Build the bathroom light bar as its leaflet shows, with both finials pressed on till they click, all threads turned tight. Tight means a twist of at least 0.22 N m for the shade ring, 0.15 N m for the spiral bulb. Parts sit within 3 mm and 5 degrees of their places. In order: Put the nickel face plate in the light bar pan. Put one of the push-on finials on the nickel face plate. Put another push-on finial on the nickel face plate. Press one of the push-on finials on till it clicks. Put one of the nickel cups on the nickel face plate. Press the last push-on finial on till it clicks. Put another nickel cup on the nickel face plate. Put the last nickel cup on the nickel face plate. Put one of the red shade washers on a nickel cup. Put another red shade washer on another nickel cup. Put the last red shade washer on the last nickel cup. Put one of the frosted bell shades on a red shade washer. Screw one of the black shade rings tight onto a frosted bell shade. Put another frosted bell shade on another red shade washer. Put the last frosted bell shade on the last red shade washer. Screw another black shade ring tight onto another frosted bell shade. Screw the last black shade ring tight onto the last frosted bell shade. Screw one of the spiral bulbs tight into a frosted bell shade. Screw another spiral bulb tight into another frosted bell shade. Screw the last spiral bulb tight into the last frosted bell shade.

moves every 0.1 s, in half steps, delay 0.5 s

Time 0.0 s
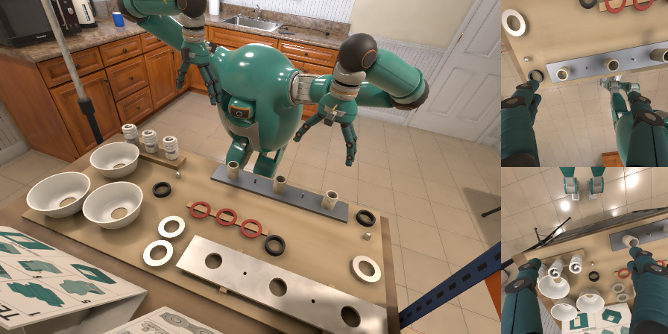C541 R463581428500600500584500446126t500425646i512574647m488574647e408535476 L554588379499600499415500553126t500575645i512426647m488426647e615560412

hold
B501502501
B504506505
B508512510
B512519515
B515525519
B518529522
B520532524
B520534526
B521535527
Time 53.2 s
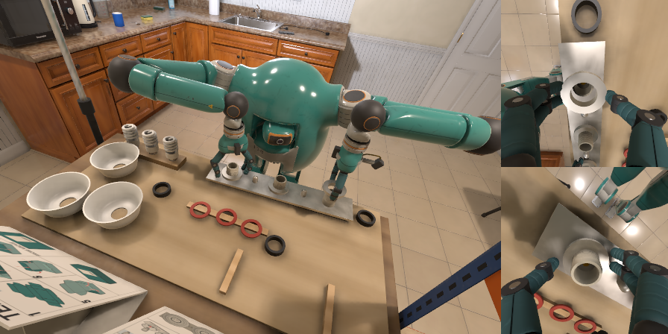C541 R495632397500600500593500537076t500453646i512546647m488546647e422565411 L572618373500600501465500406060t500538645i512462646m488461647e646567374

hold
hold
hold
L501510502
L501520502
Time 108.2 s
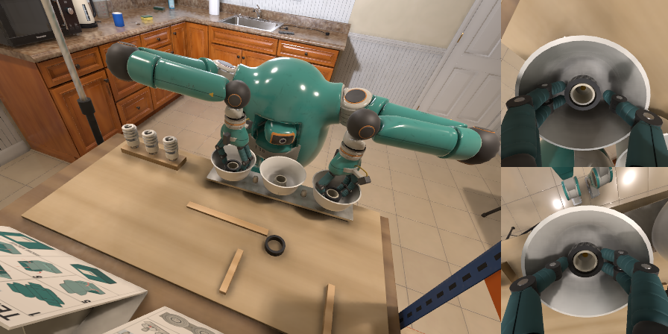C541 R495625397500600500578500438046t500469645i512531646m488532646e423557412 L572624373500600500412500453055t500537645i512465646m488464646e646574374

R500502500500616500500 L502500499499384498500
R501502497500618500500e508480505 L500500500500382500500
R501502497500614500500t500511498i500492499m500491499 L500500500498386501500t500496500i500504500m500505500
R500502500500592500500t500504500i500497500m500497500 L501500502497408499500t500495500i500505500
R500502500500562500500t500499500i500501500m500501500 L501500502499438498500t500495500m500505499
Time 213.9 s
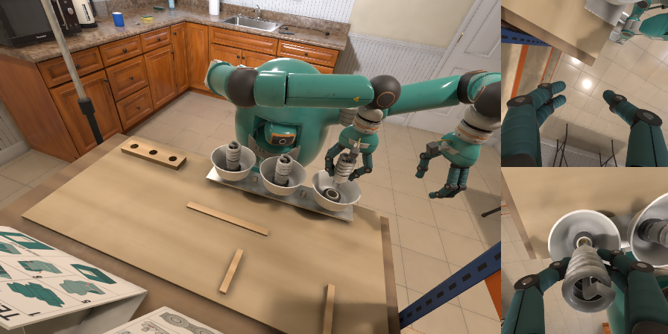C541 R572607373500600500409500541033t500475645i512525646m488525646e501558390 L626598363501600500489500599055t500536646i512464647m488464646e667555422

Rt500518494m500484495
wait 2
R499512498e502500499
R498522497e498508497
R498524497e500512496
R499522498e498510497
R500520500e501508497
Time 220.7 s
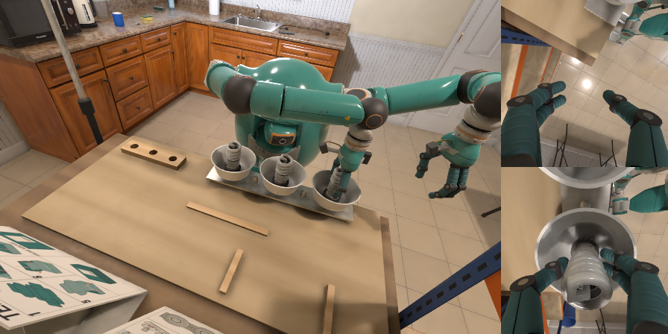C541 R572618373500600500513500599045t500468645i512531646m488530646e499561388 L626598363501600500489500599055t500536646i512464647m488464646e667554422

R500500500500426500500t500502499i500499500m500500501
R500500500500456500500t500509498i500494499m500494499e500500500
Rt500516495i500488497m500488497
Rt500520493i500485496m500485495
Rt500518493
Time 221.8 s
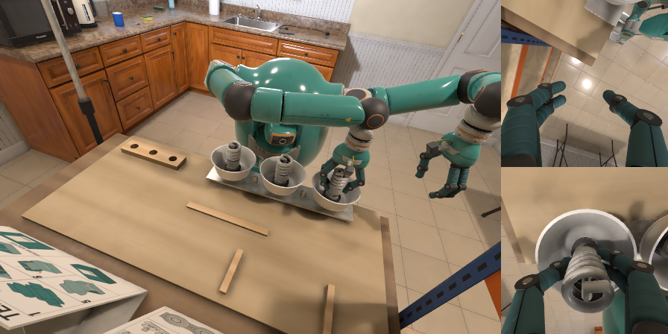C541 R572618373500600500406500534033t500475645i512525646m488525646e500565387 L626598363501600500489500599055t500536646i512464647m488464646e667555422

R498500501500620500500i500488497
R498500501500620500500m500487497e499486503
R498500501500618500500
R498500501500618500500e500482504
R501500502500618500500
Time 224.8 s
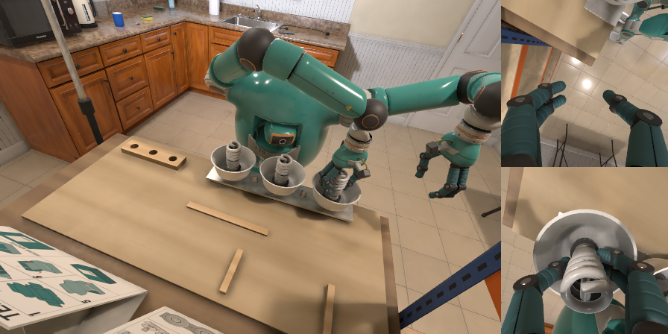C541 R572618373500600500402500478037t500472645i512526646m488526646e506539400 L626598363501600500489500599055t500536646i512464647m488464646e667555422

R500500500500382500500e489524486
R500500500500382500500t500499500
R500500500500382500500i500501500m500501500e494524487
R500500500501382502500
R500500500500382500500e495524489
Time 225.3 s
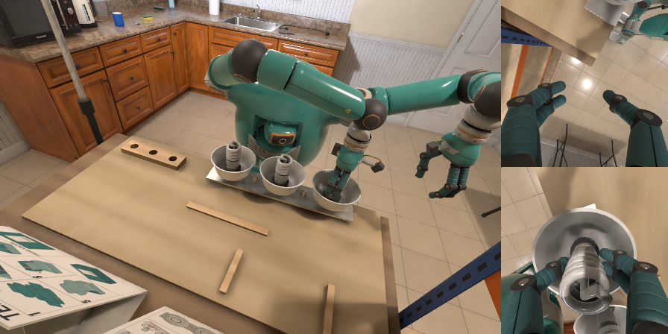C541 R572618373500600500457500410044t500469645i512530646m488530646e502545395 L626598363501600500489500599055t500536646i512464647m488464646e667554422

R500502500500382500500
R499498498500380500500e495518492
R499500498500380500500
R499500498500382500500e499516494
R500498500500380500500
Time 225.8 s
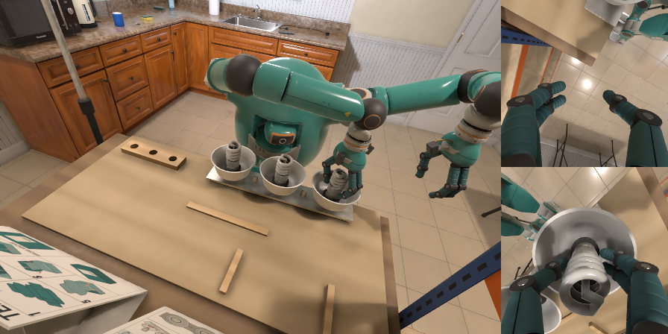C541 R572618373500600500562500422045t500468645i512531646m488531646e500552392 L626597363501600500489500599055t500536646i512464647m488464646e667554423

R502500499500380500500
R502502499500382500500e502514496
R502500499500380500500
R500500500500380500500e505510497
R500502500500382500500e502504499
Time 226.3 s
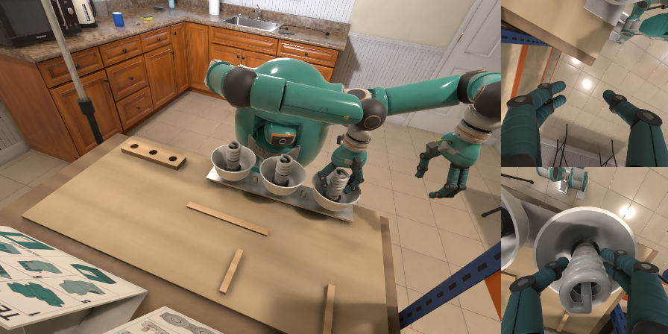C541 R572618373500600500598500521046t500468645i512531646m488531646e499558389 L626598363501600500489500599055t500536646i512464647m488464646e667555422

R503500501500382500500
R503498501500380500500t500502500i500498500m500498500
R501500502500382500500t500505500i500496500m500496500e501512497
R500500500500384500500i500496500m500496500
R500500500500400500500t500505500i500496500m500496500
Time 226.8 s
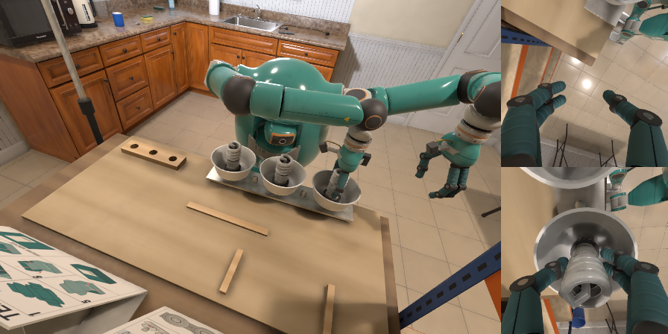C541 R572618373500600500523500597046t500468645i512531646m488531646e499562388 L626598363501600500489500599055t500536646i512464647m488464646e667555422

R500500500500426500500t500501500i500500501m500500501e502504499
R501500502500458500500t500506498i500496499m500496499
R501500502500484500500t500514495i500490497m500490497
Rt500520493i500485496m500485496
Ri500486496m500487496
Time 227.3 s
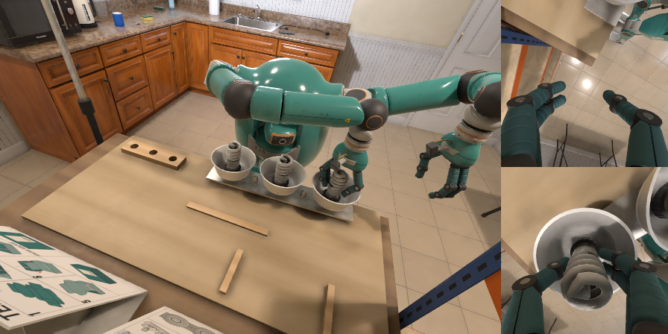C541 R572618373500600500424500565039t500472645i512528646m488528646e500565387 L626598363501600500489500599055t500536646i512464647m488464646e667555422

R500498500500502500500t500520493i500485496m500486496
R500498500500520500500
R500498500500546500500
R499498498500576500500
R497498499500604500500e497486502
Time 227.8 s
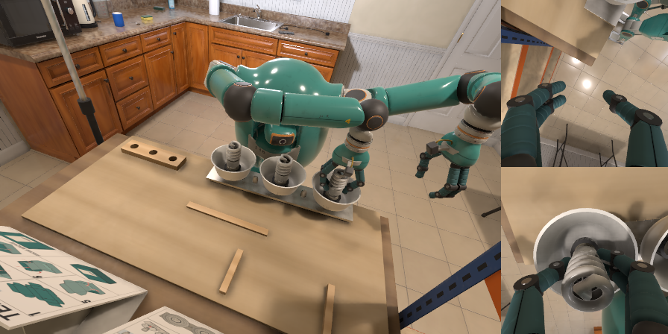C541 R572619373500600500406500533034t500475644i512525646m488525646e500566387 L626598363501600500489500599055t500536646i512464647m488464646e667555422

R497500499500616500500
R498500501500618500500e498482504
R498498501498618501500
R498500501498620501500
R498500501500618500500e498484504
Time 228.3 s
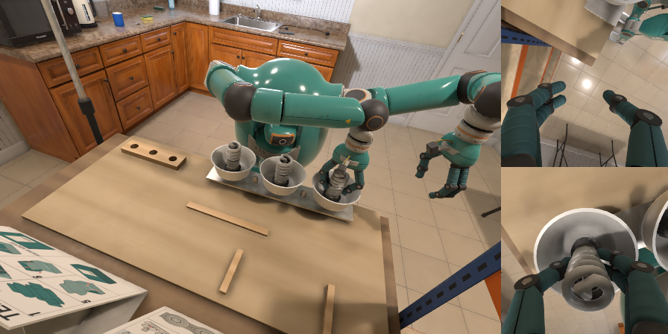C541 R572619373500600501422499562033t500475645i512525646m488525646e500565387 L626598363501600500489500599055t500536646i512464647m488464646e667555422

R498500501500620500500
R498500501500620500500
R499498503500618500500e500476507
R499500503500620500500
R501500502500618500500
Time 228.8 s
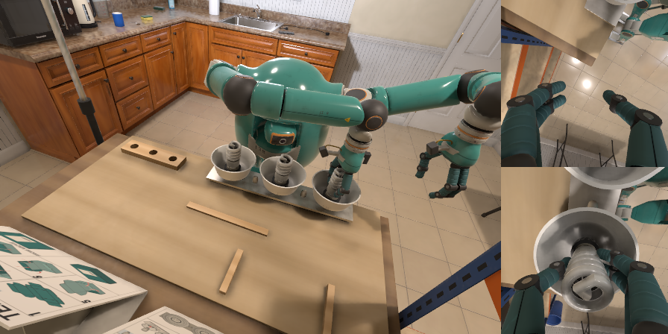C541 R572619373500600500520500598033t500475645i512525646m488525646e499561388 L626598363501600500489500599055t500536646i512464647m488464646e667554422

R501500502500618500500e504478510
R501500502500620500500
R501500502498620501500
R500500500500618500500e507474512
R502500499500620500500
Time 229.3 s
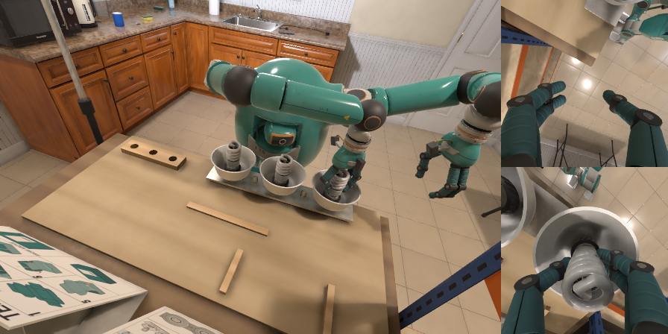C541 R572619373500600500599500515033t500475645i512525646m488525646e499556390 L626598363501600500489500599055t500536646i512464647m488464646e667555422

R502500499500620500500e511474514
R502500499500622500500
R501500497500620500500e513472518
R501500497500618500500
R501500497500618500500
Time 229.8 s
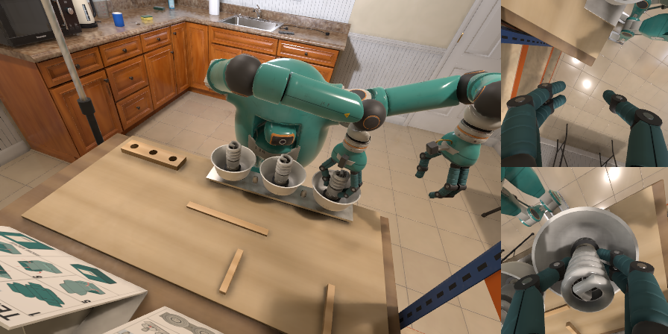C541 R572619373500600500566500425033t500475645i512525646m488525646e500550392 L626597363501600500489500599055t500536646i512464647m488464646e667555422

R501500497500620500500e518474522
R501500497500620500500t500517495i500487497m500488497
R500500496500598500500t500507498i500495499m500495499e509488511
R498500497500572500500t500499500i500501500m500501500
R499500498500526500500t500498500i500502500m500502500
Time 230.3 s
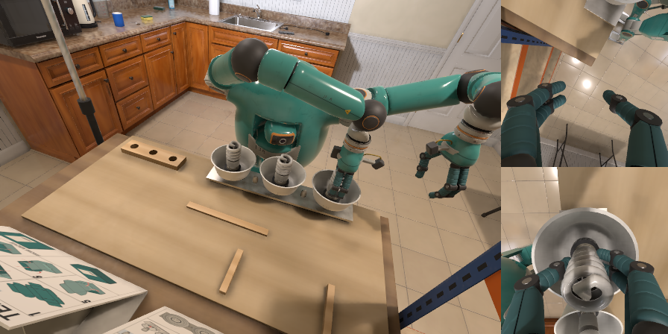C541 R572619374500600500461500408033t500475645i512525646m488525646e503543397 L626598363501600500489500599055t500536646i512464647m488464646e667554422

R499500498500478500500t500498500i500503500m500503500
R500500500500436500500t500498500i500503500m500503500
R498500501500410500500
R499500503500398500500
R499500503500398500500t500499500i500501500e492522484
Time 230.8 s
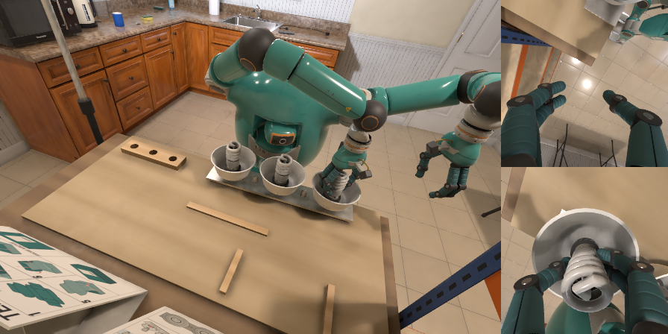C541 R572619373500600500402500478035t500473645i512526646m488526646e506538401 L626597363501600500489500599055t500536646i512464647m488464646e667555423

R498500501500398500500
R500500500500396500500t500498500i500501500m500501500
R500502500500398500500i500501500e494522487
R498502501500398500500i500501500
R498500501500396500500m500501500
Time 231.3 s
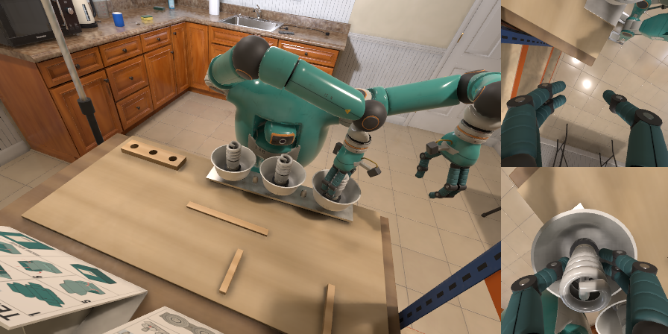C541 R572619373501600500431500428042t500470645i512529646m488529646e503543397 L626598363501600500489500599055t500536646i512464647m488464646e667555422

R500500500500398500500t500502500i500498500m500498500e496520490
R500500500500398500500t500504500i500495500m500496500
R500500500500400500500
R499498498500416500500t500504500i500496500m500496500e499512494
R499500498500438500500t500501500i500499500m500499500
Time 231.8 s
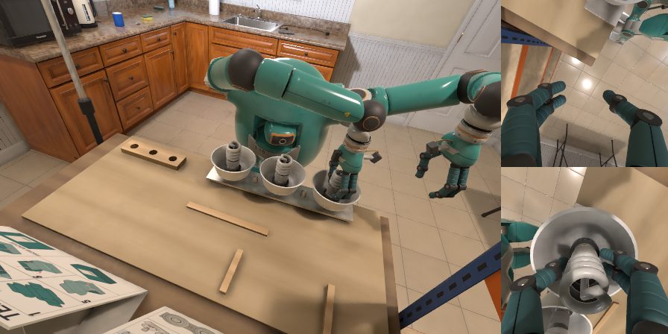C541 R572619373500600500520500402044t500469645i512530646m488530646e501549393 L626598363501600500489500599055t500536646i512464647m488464646e667555422

R500500500500480500500t500506498i500495498m500496499
R501504502500524500500t500512497i500490497m500492498
R501500502500560500500t500513496i500489497m500490497
R501500502500586500500t500514496i500489497m500489497e506478510
R501500502500598500500i500488498
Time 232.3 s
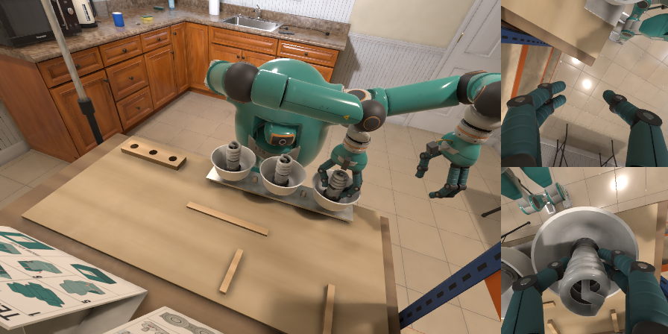C541 R572619373500600500589500455037t500472645i512527647m488527646e499555390 L626597363501600500489500599055t500536646i512464647m488464646e667555422

R500500500500600500500t500514496
R500500500500600500500t500515496i500488497m500489498
R502500499500600500500i500487496e509480511
R502500499500600500500t500516495m500488497
R502500499500600500500e511476514
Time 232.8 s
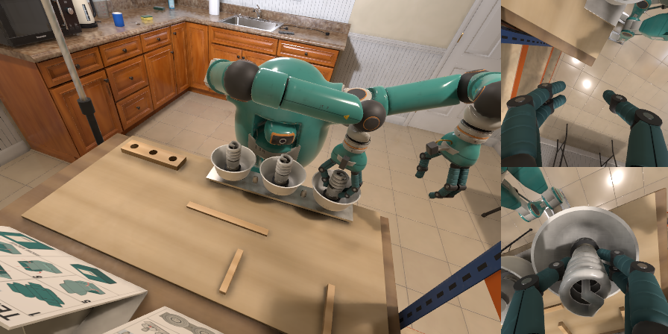C541 R572619373500600500567500426034t500474645i512525646m488525646e500552392 L626598363501600500489500599055t500536646i512464647m488464646e667555422

R502500499500582500500t500517494
R502500499500562500500t500518494i500486496m500487496
R502500499500542500500t500519493i500485496m500486496
R501500497500524500500
R501500497500512500500
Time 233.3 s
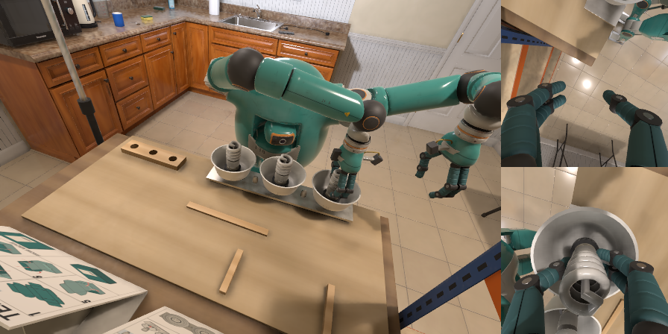C541 R572619373500600500489500401033t500474645i512525646m488524646e501548394 L626597363501600500489500599055t500536646i512464647m488464646e667555422

hold
hold
Rt500512497i500491498m500492498
R502498499t500502500i500498500m500499500
Rt500499500i500501500m500501500
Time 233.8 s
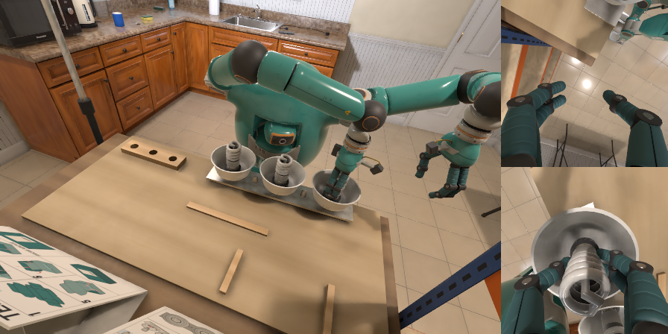C541 R572619373500600500441500419033t500474645i512524646m488524646e503545396 L626598363501600500489500599055t500536646i512464647m488464646e667555422

R500496500t500498500i500502500m500502500
R500480500t500497500i500504500m500503500
R500458500t500494500i500507500m500506500e500478512
R500428500t500491500i500509500m500509500e498466520
R500406500t500492500e500462523
R499394498t500496500e500472519
R491394489e499484510
R466432457t500501500
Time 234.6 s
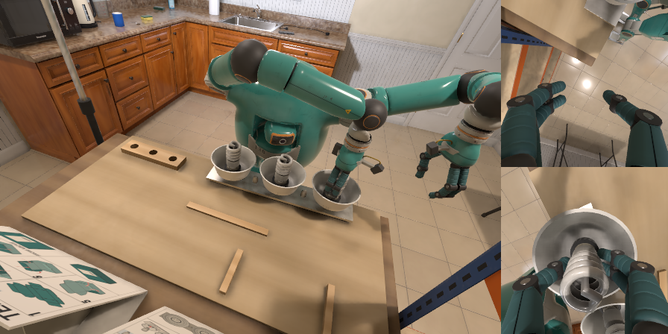C541 R572617373500600500440501420039t500471645i512527647m488527647e503544396 L626598363501600500489500599055t500536646i512464647m488464646e667555422

R444474424
R431502408
R431518411
R435530418
R448538431e484526482
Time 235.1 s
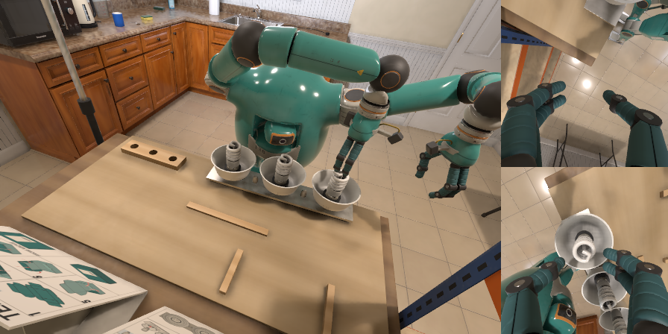C541 R571593372500600500440500420056t500462646i512536647m488535646e502536401 L626598363501600500489500599055t500536646i512464647m488464646e667555422

R464534449
R476522468
R488512484
hold
hold
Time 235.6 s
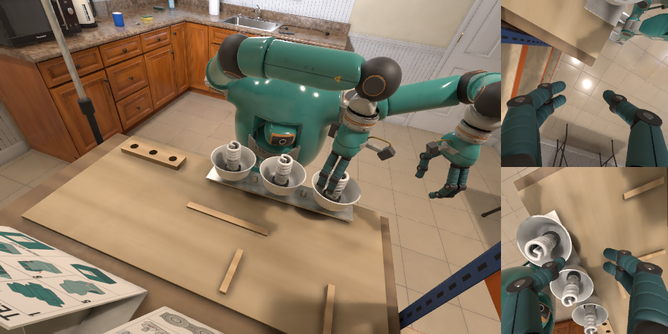C541 R554593350500600501439501420056t500463646i512536647m488536646e495543395 L626598363501600500489500599055t500536646i512464647m488464646e667555422

hold
hold
hold
hold
R500500500
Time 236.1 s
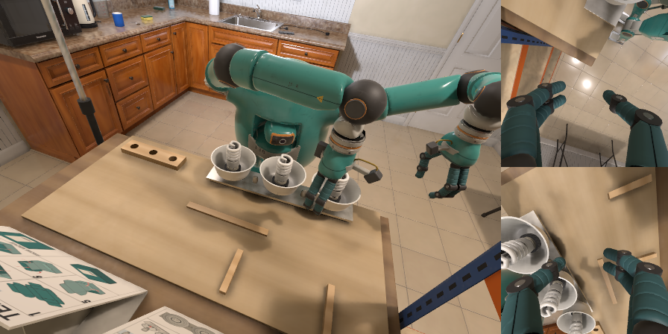C541 R548598342500600501440501420056t500463646i512536647m488536646e494546393 L626598363501600500489500599055t500536646i512464647m488464646e667555422

hold
hold
hold
hold
hold
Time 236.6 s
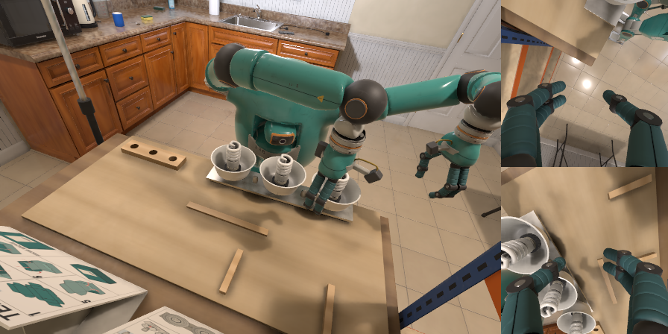C541 R548598342500600501439500420056t500463646i512536647m488536646e494546393 L626598363501600500489500599055t500536646i512464647m488464646e667555422

hold
hold
hold
hold
hold
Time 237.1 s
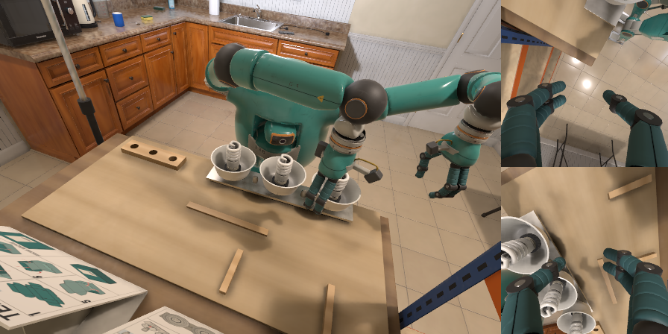C541 R548598342500600500440500420056t500463646i512536647m488536646e494546393 L626598363501600500489500599055t500536646i512464647m488464646e667555422

done
